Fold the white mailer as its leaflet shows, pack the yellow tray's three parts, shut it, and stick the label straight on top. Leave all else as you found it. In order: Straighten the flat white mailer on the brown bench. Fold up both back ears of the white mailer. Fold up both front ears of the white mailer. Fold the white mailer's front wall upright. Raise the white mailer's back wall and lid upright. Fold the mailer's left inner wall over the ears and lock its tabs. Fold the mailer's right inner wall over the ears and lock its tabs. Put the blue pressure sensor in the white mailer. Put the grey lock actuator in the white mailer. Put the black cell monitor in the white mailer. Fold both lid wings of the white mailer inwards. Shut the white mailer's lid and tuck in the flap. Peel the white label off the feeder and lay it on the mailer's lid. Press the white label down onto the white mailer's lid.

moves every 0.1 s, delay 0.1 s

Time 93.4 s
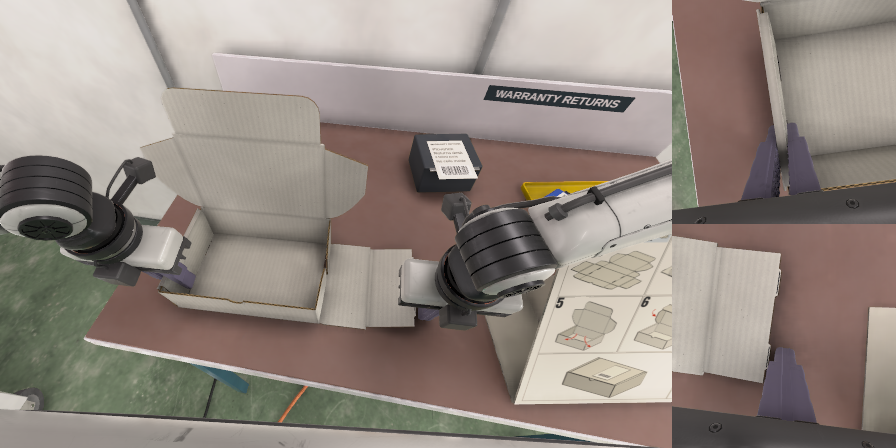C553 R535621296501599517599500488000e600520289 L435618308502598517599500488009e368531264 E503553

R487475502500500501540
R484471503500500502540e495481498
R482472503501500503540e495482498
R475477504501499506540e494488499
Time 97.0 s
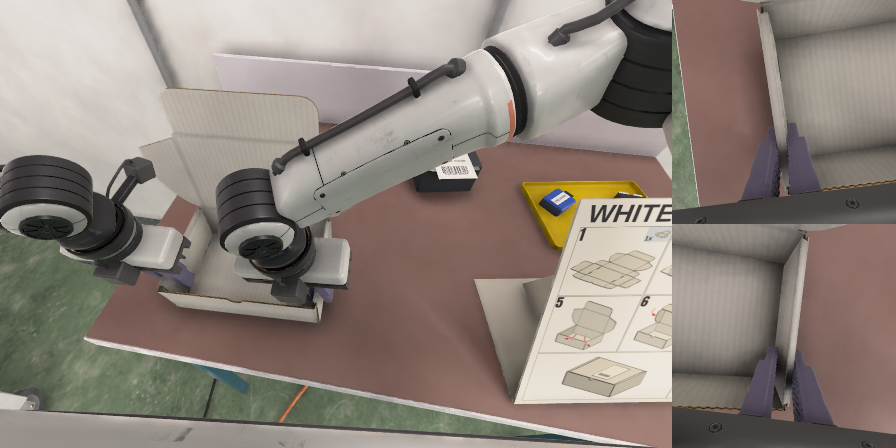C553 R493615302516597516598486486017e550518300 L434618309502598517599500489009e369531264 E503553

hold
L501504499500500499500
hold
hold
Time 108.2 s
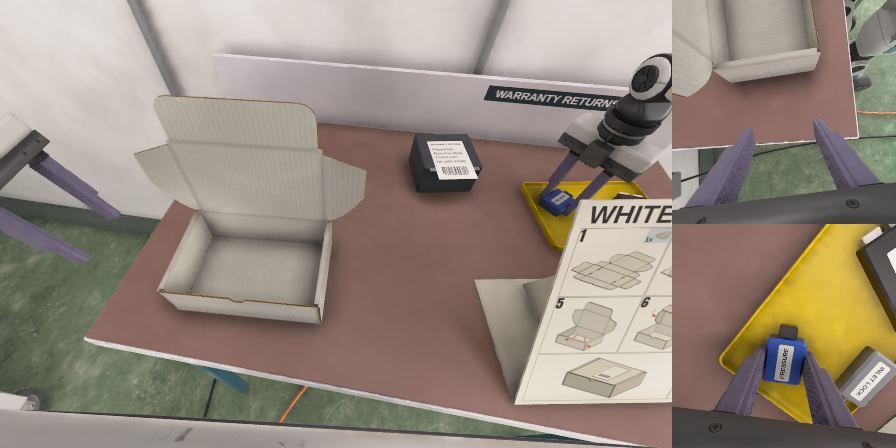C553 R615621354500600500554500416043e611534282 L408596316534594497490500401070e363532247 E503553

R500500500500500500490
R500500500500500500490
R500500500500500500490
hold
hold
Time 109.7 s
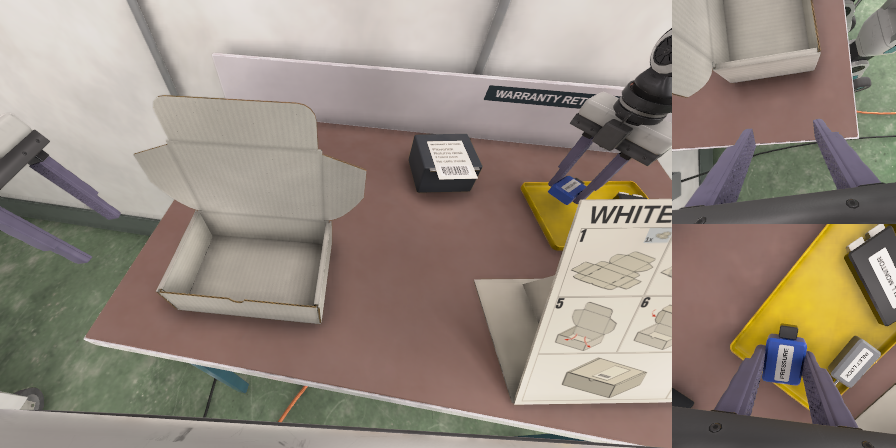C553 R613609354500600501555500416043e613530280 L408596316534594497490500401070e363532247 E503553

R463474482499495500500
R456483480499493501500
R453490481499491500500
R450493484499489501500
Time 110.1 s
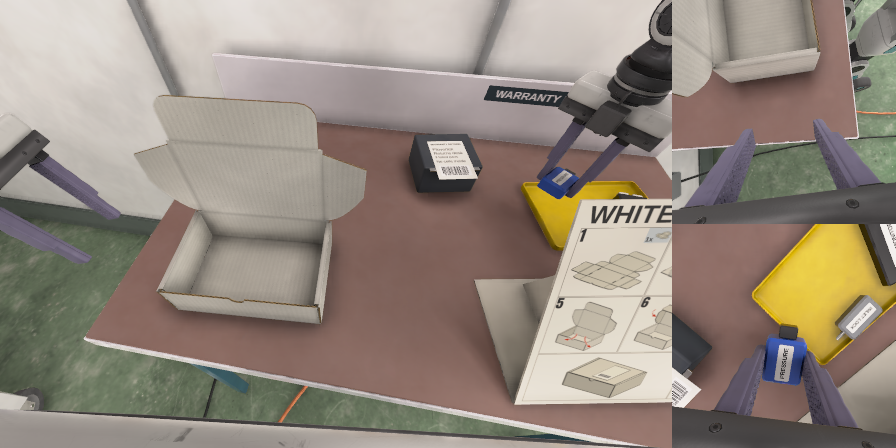C553 R596598346501600500563500422043e617521275 L408596316534594497490500401070e363532247 E503553

R449496488500487501500e492492507
R448498490500486500500
R448499489499485500500
R448499488499485501500
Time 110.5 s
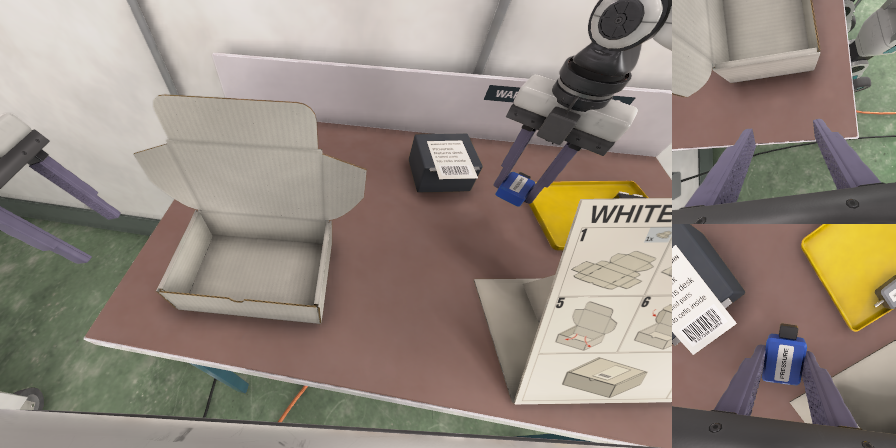C553 R573596340501600500577499436043e614518277 L408596316534594497490500401070e363532247 E503553

R450499486500485501500
R451499482500486501500e484494512
R453500477500486501500e484493511
R455500474500487500500
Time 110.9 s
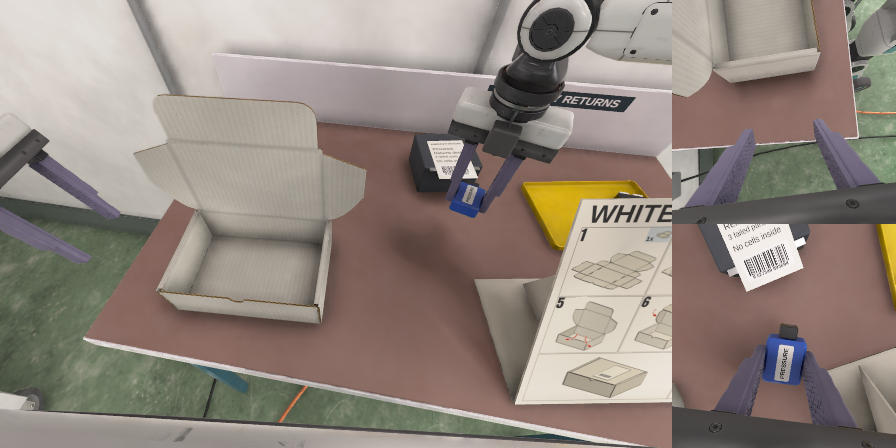C553 R551596333500600500589500455043e607516283 L408596316534594497490500401070e363532247 E503553

R456501471500487500500
R457501470499487501500
R458501470499488501500
R457501471500489500500e474493513
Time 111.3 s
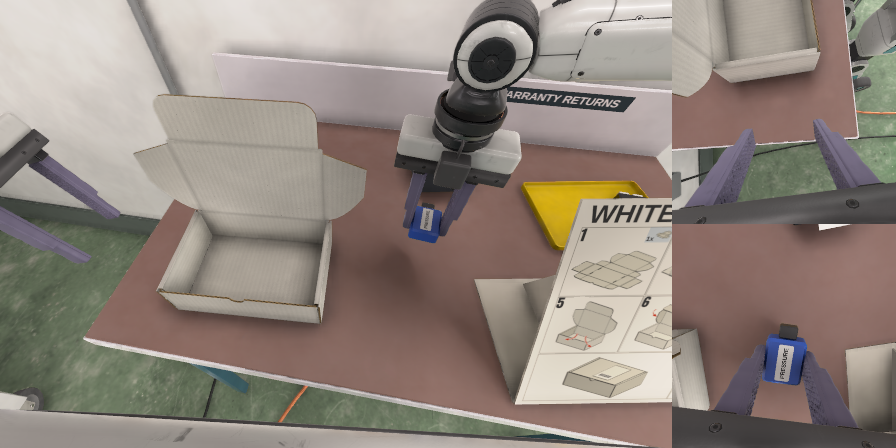C553 R532596320500600500597500474043e600515288 L408596316534594497490500401070e363532247 E503553

R455501474500490500500e467494515
R453501478499492501500e464497515
R451501484499494501500
R449500489
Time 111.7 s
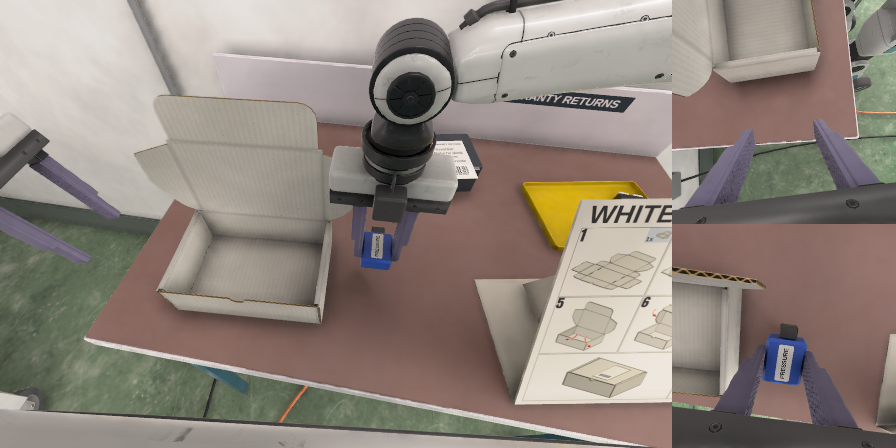C553 R512597309501600500599499488043e585512295 L408596316534594497490500401070e363532247 E503553

R448500493500499501500
R449501496
R454508497e455504504
R462514498
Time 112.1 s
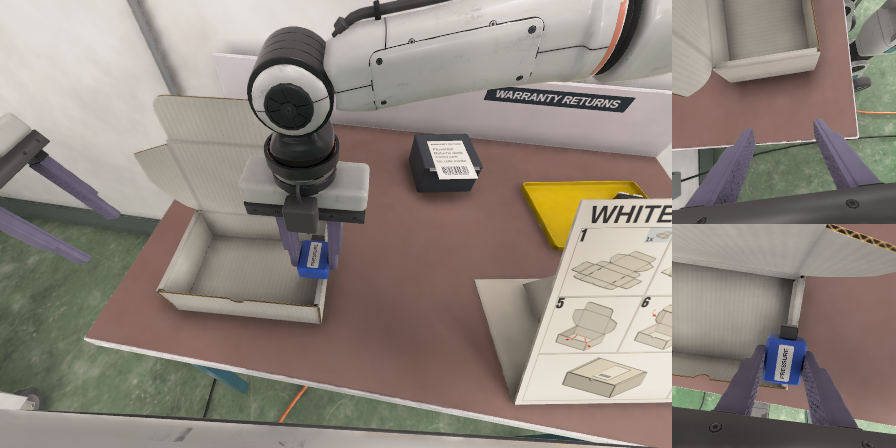C553 R489598306500600499599500489043e564514299 L408596316534594497490500401070e363532247 E503553

R478510499
L500499500
hold
hold
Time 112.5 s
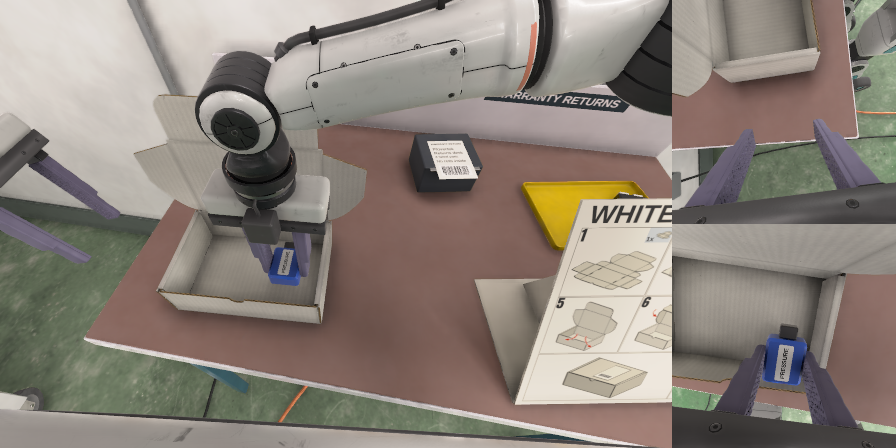C553 R481601306500600500599500489043e554516300 L408596316534594497490500401070e363532247 E503553

R500516500
R500532500
R500537500
R500535501
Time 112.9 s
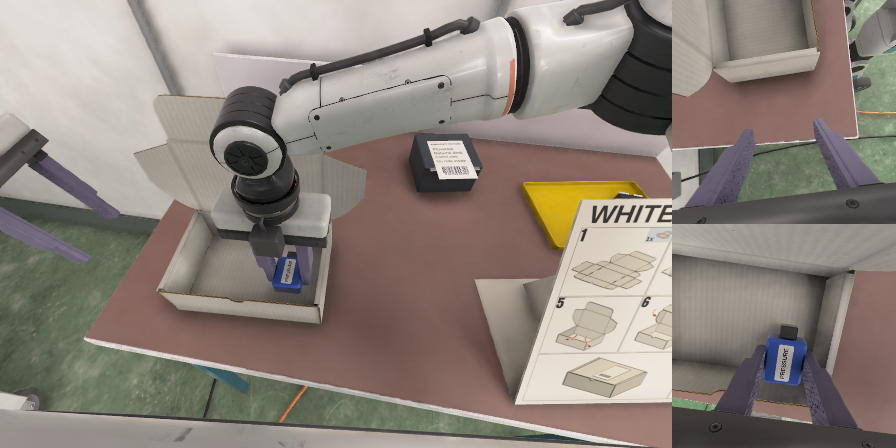C553 R481610306500600500599500489043e553520301 L408596316534594497490500401070e363532247 E503553

R500528500
R500519500501500500510
R500509500
hold
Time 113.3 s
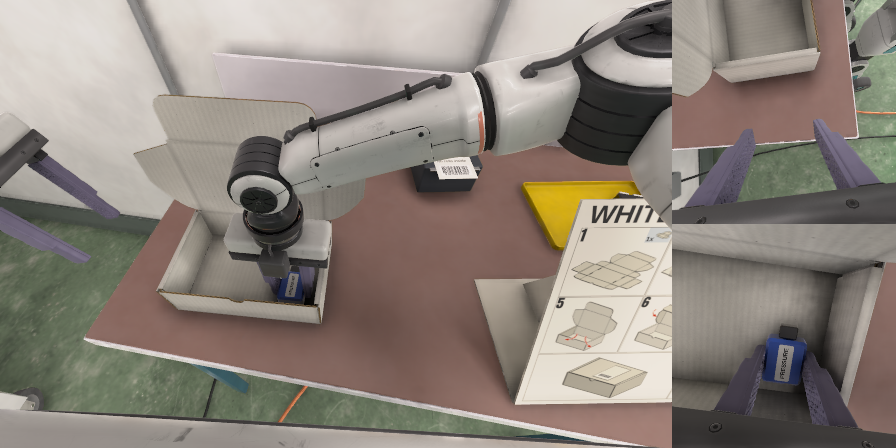C553 R481621306500600500599500490043e551527301 L408596316534594497490500401070e363532247 E503553

hold
hold
hold
R500496500
R500477500e502485499
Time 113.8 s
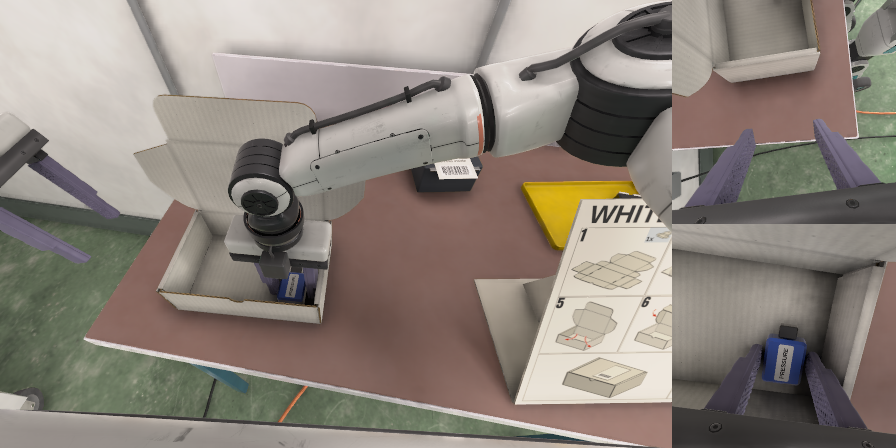C553 R481621306500600500599500489053e551528301 L408596316534594497490500401070e363532247 E503553

R501457500e505472497
R503448501
R509451500 L500500500
R526469502
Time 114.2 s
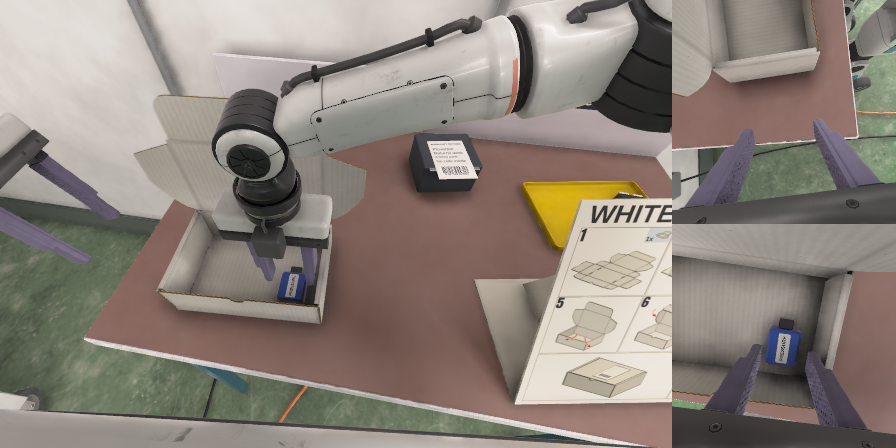C553 R481605306500600501599501489053e554518300 L408596316534594497490500401070e363532247 E503553

R544488503
R552497504e548494494
R553499505499501499500e549494490
R552500509499503499500
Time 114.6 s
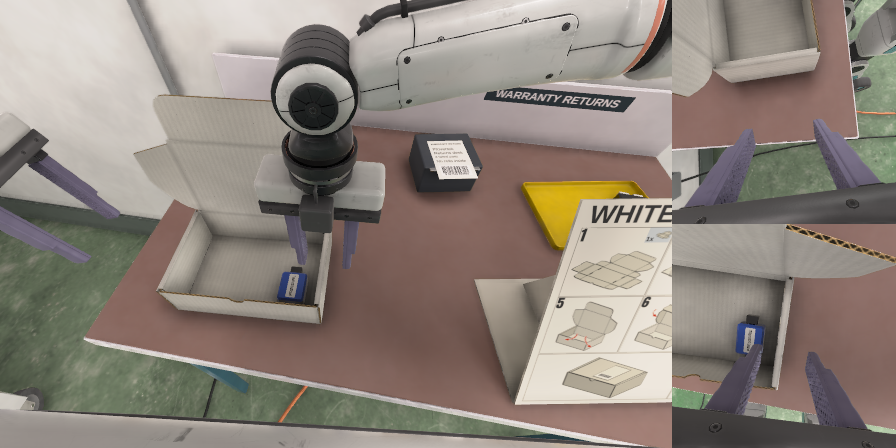C553 R498597307499600501599501489053e571513298 L408596316534594497490500401070e363532247 E503553

R551501514500507499503
R550500519500511499500
R547499523499514499500
R545499528500517500500e526501486
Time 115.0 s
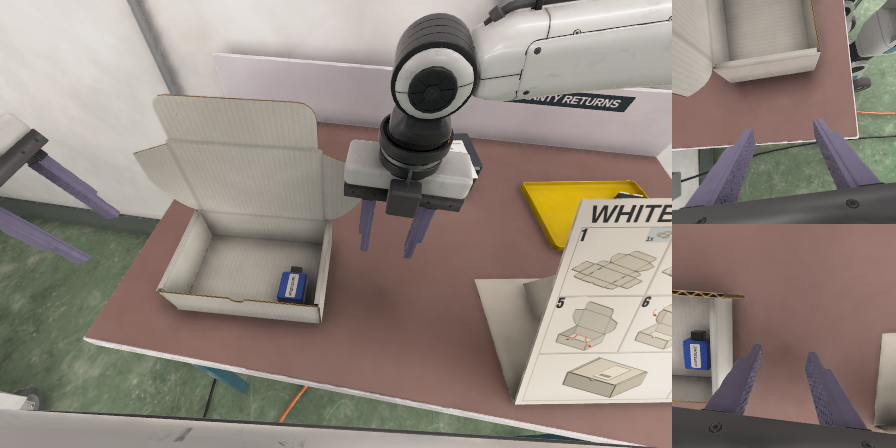C553 R523596315500600500597500477053e595514291 L408596316534594497490500401070e363532247 E503553

R543500531500519500503
R543499531500519499500
R544499529500519499500
R545499527500519500500
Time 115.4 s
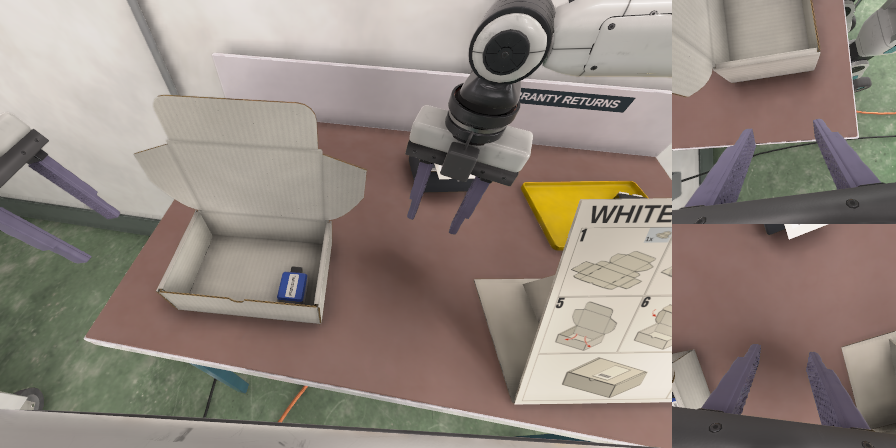C553 R540596326500600500588500453056e602515286 L408596316534594497490500401070e363532247 E503553

R547500522500519500500e516503488
R550500515501519499500e518500484
R552500510501519499500e520502482
R552500505500519499500e520504481
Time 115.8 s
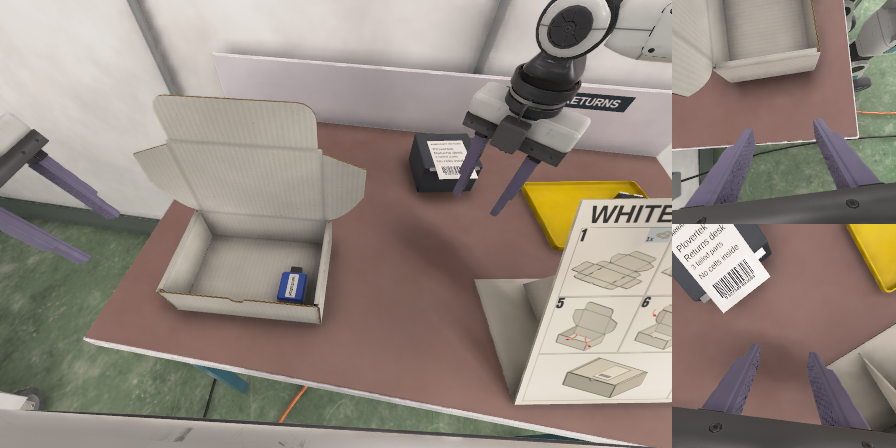C553 R562596336499600500571500429056e611516280 L408596316534594497490500401070e363532247 E503553

R553501502500518499500e519503480
R553501501500518500500
R553501500500518500500
R553503499500517499500
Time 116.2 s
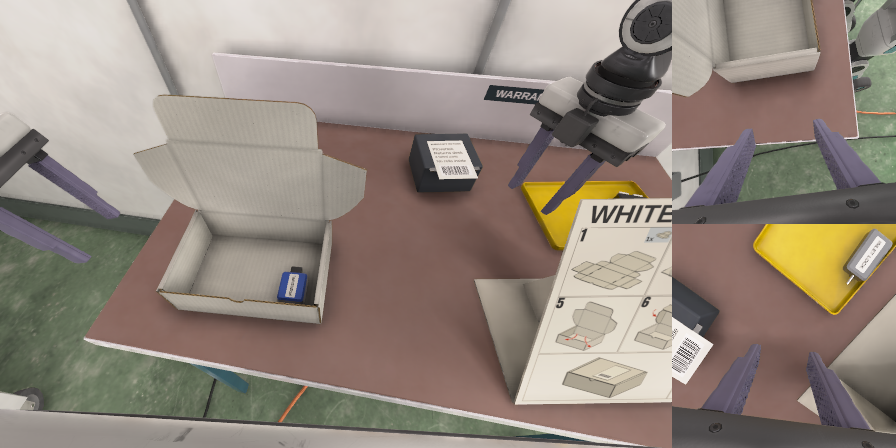C553 R585596337499600500548500412056e619518271 L408596316534594497490500401070e363532247 E503553

R552505499500516499500
R551509497500515499500e510505485
R550514494500514499500e509505486
R548519492500512500500e509509486
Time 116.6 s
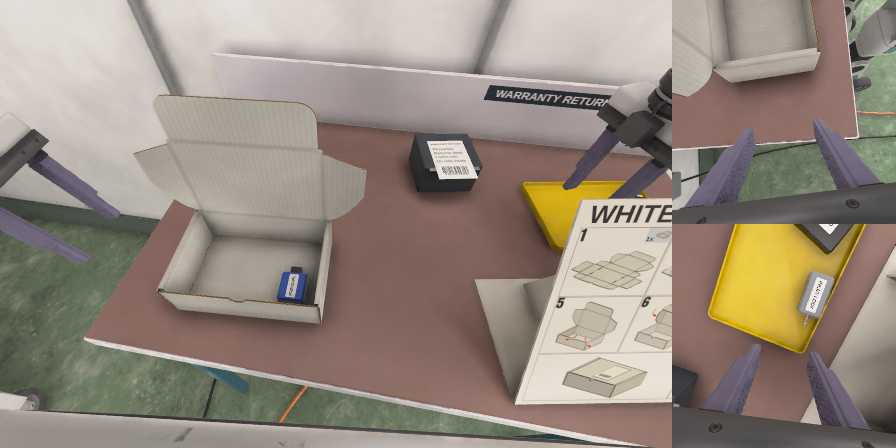C553 R611599336500600500522500402056e626522263 L408596316534594497490500401070e363532247 E503553

R544521491500510500500e507509489
R527513494e504506494
R508504499501501499500
hold
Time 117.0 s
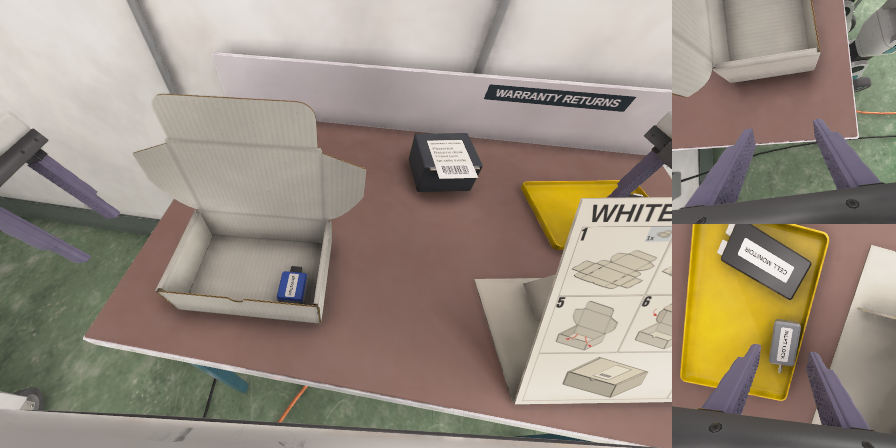C553 R626606333499600499510500401056e628525260 L408595316534594497490500401070e363532247 E503553

hold
hold
hold
R500513500
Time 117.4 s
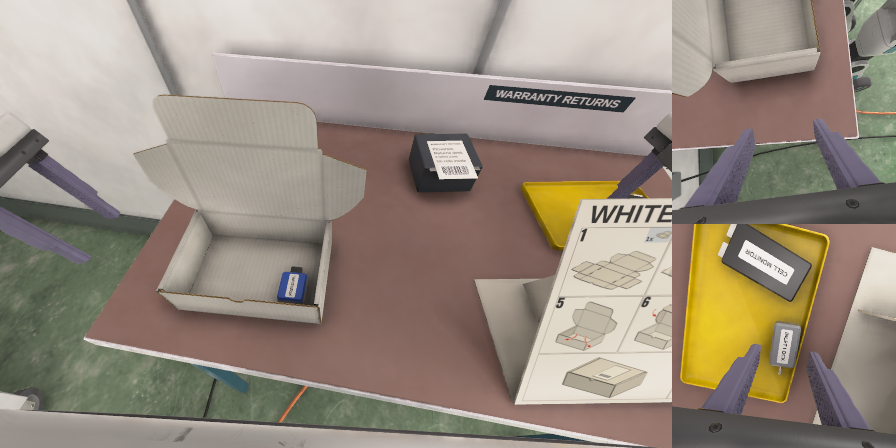C553 R626606333500600500510500401056e628525259 L408596316534594497490500401070e363532247 E503553

R500525500
R500528500
R500522501500501500500
R500512500
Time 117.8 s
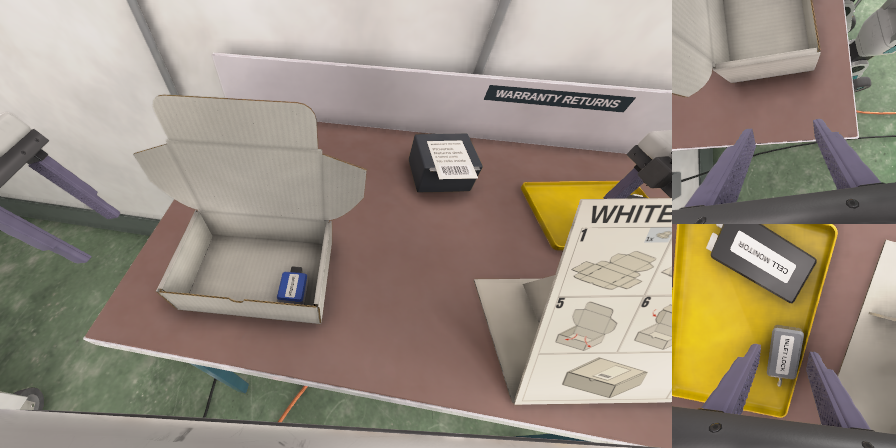C553 R626616333500600500510500401056e628528261 L408596316534594497490500401070e363532247 E503553

R500504500
hold
R500500500500500500460
R500500500500500500460
R500500500500500500460
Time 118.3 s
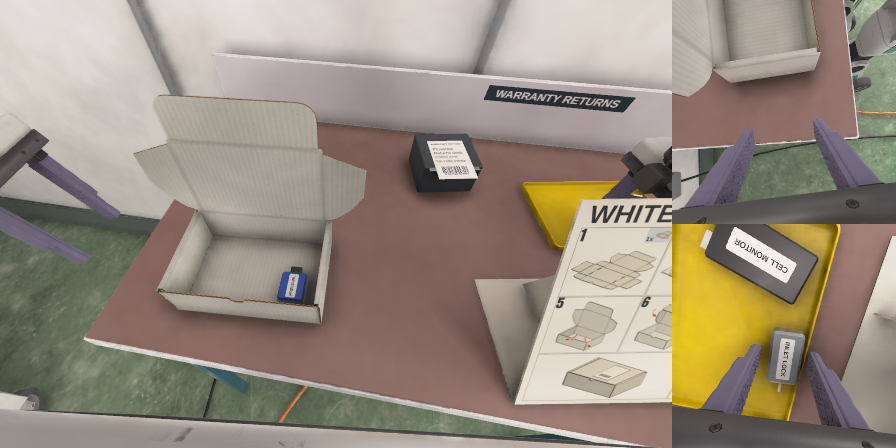C553 R626618333500600500509500400056e627529261 L408596316534594497490500401070e363532247 E503553

hold
R500500500500500500460
R500500500500500500490
R500500500500500500490
R500500500500500500490
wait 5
R499476500
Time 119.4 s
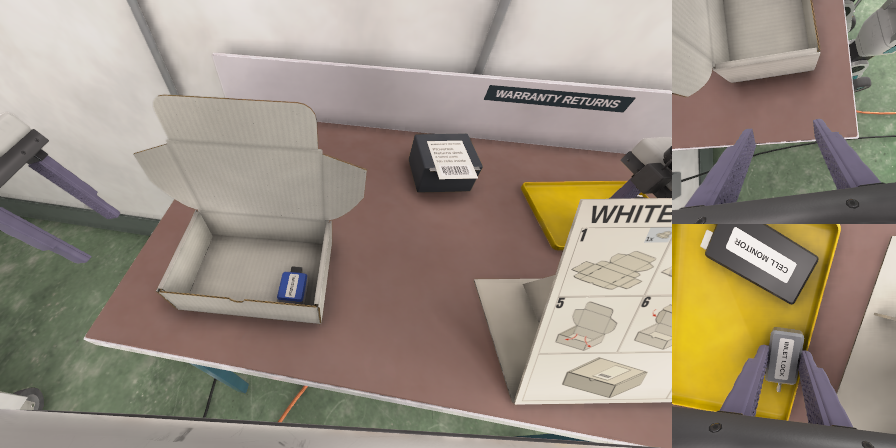C553 R626618333500600500509500400037e627529261 L408596316534594497490500401070e363532247 E503553

R496454500500499500500e502483494
R484451503500496500500e499481498
R470461506499493500500e494484507
R458473509499490500500
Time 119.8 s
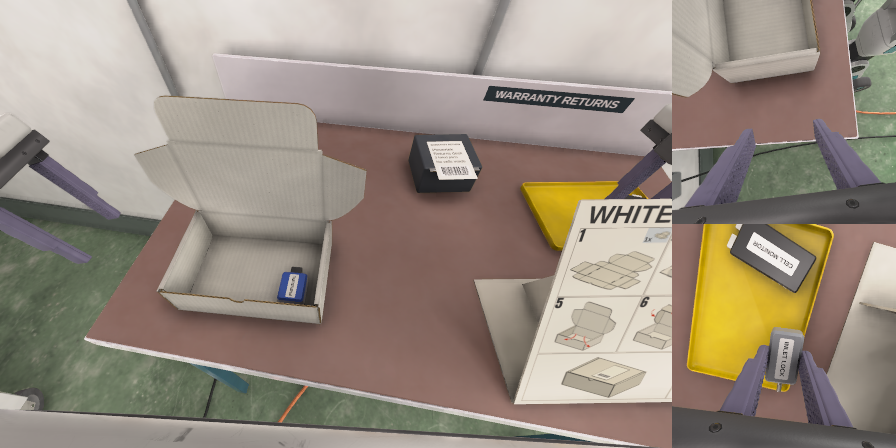C553 R621601334500600500514500401037e628524260 L408596316534594497490500401070e363532247 E503553

R451483508500488500500
R447490505500485500500
R446495503500484500500e488492516
R446498502500483501500e486492518
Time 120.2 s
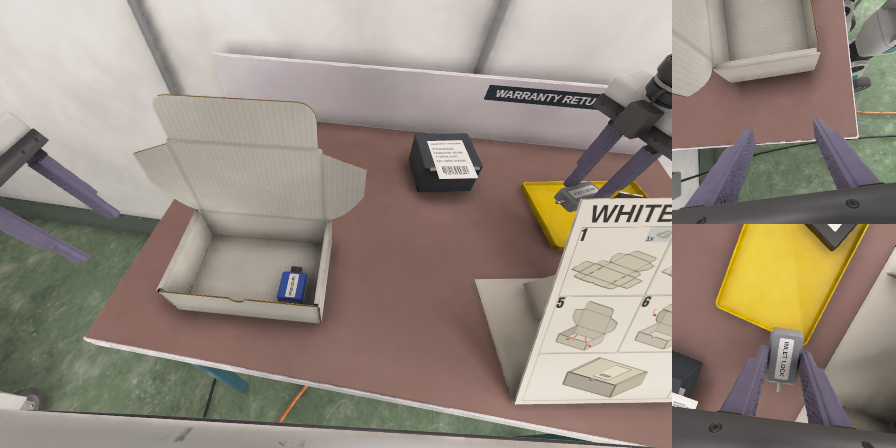C553 R596594337501600500536500407037e622518267 L408595316534594497490500401070e363532247 E503553

R446498501500482501500
R445499499500482501500
R445499499500482500500
R446499497500481500500e479493520
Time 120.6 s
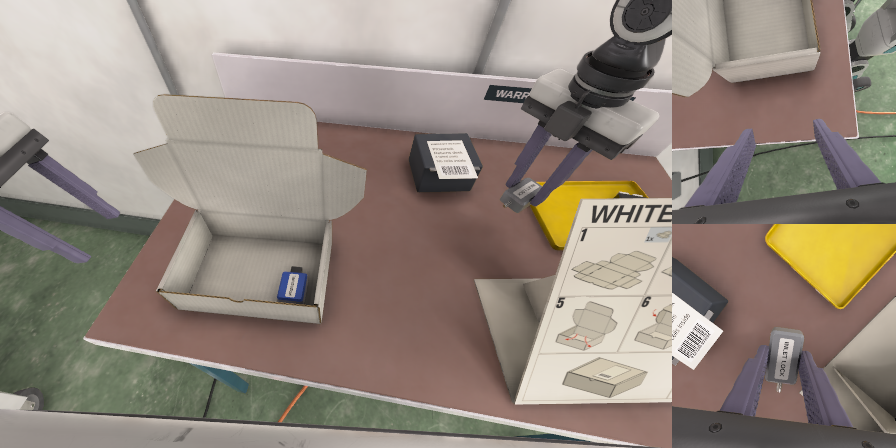C553 R575593337501600500558500418037e617517274 L408596316534594497490500401070e363532247 E503553

R447499494500480501500
R448500489500480501500
R449501484500480501500
R450500480500479500500e478495515
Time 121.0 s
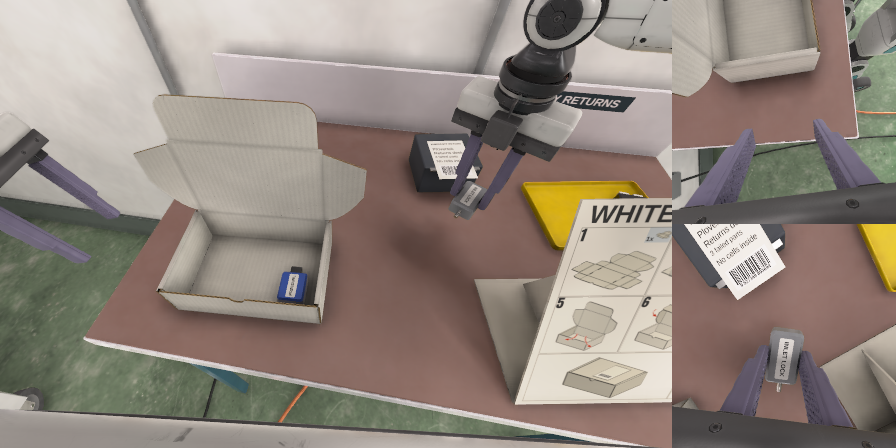C553 R551593334500600500580500440037e607515283 L408596316534594497490500401070e363532247 E503553

R452501476500479500500e478495514
R453501474500479501500e478496513
R453501474499479501500e474497514
R451501478499482500500e468498516
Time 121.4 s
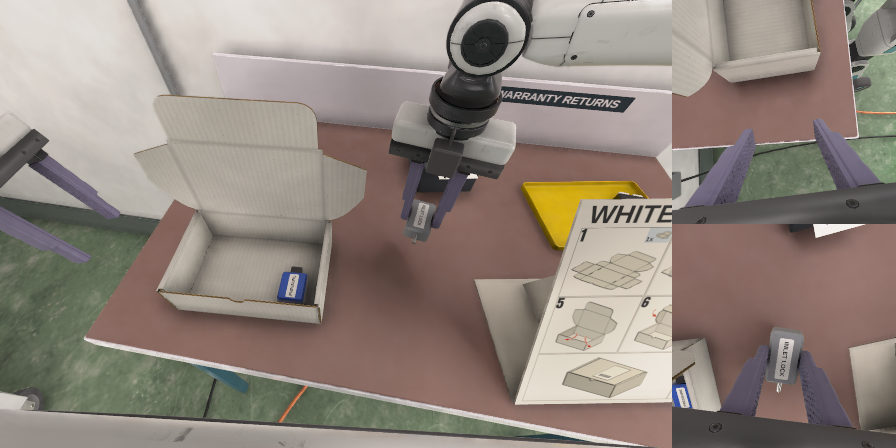C553 R530594323500600500595500469037e597513289 L408596316534594497490500401070e363532247 E503553

R449501483500486500500e461499517
R447500489500490501500e457501516
R446500495500493501500e454503514
R447500501e451503511
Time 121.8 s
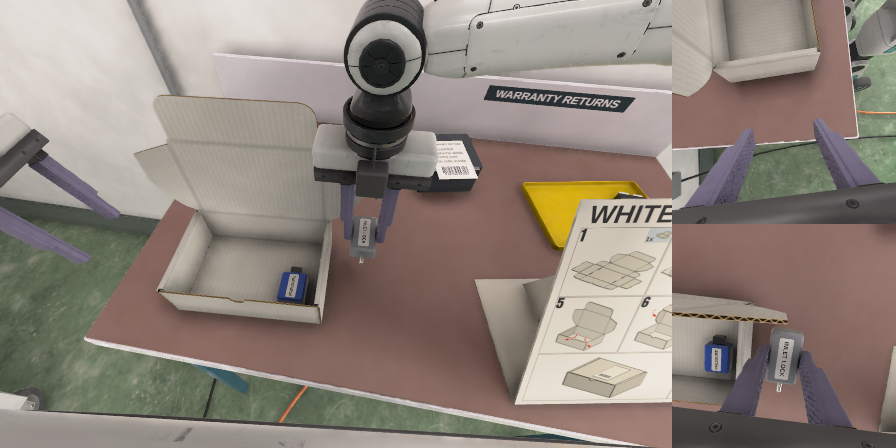C553 R507594316501600500599499488037e580512296 L408596316534594497490500401070e363532247 E503553

R446500504e450503507
R446500505e449505504
R447501505e449506500
R452508505
